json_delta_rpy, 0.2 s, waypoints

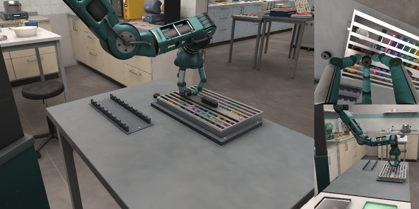R 492 -234 55, 0 0 -100, -65 -76 0, 31, tips 0 -24 153, 21 12 153, -20 12 152. Base. Camera -346 -496 402, 83 38 -42, 41 -91 -2

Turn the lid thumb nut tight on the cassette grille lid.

{"arm": {"rotation": {"roll": 0.4, "pitch": 0.1, "yaw": 36.1}, "grip": 0.15, "thumb": {"thumb_x": 0.0, "thumb_y": 3.6, "thumb_z": -1.0}, "index": {"index_x": -3.1, "index_y": -2.2, "index_z": -0.9}, "middle": {"middle_x": 2.3, "middle_y": -0.7, "middle_z": 0.1}}, "base": {"forward": -0.1, "left": 0.0, "turn_left": -0.1}}
